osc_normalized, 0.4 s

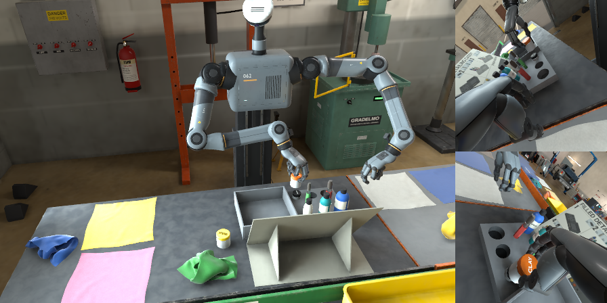R 368 106 964, 0 -1 -100, 80 60 -1, 37, tips 17 16 123, 26 71 125, 6 69 125, -14 43 56. L 408 430 942, 1 1 -100, -18 98 0, 44, tips 17 -16 124, 26 -77 125, 6 -77 124, -13 -41 66. Base. Camera 1511 -302 1782, -86 8 -50, 12 99 -4

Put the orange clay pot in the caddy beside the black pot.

[0.037, 0.369, -0.080, -0.001, 0.000, 0.079, 0.54, 0.000, 0.000, 0.000, 0.000, 0.000, 0.000, 0.000, 0.000, 0.000, 0.000, 0.000, 0.000, 0.000, 0.000, 0.000, 0.000, 0.000, 0.000, 0.08, 0.000, 0.000, 0.000, 0.000, 0.000, 0.000, 0.000, 0.000, 0.000, 0.000, 0.000, 0.000, 0.000, 0.000, 0.000]
